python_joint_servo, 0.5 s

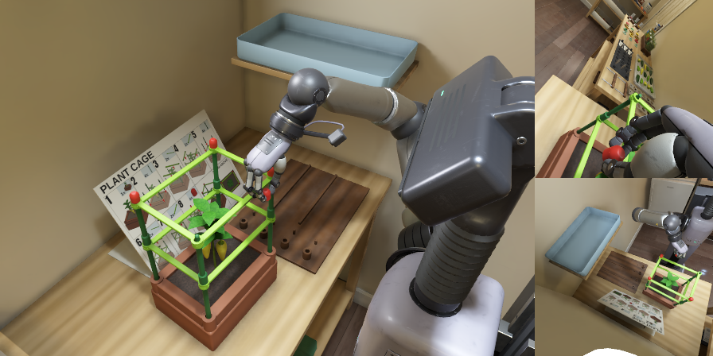R joints 122 62 98 116 -55 -78 -7, 371 -83 1151, 0 0 -100, 37 93 0, 11, tips 13 28 104, 20 51 105, 5 51 105, -8 36 47. Torso joints 737. Base. Camera 87 392 1657, 39 -65 -65, -85 -52 1
arm.servo_j([2.123, 1.082, 1.703, 2.018, -0.956, -1.355, -0.114])
arm.gripper.move(0.011)
arm.move_thumb(0.013, 0.028, 0.104)
arm.move_index(0.020, 0.051, 0.105)
arm.move_middle(0.005, 0.051, 0.105)
arm.move_ring(-0.008, 0.036, 0.047)
torso.move(0.737)
base.move(0.000, 0.000, 0.000)

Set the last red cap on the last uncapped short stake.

arm.servo_j([2.072, 0.603, 1.703, 1.678, -0.987, -1.281, -0.164])
arm.gripper.move(0.000)
arm.move_thumb(0.014, 0.036, 0.102)
arm.move_index(0.019, 0.047, 0.104)
arm.move_middle(0.005, 0.047, 0.104)
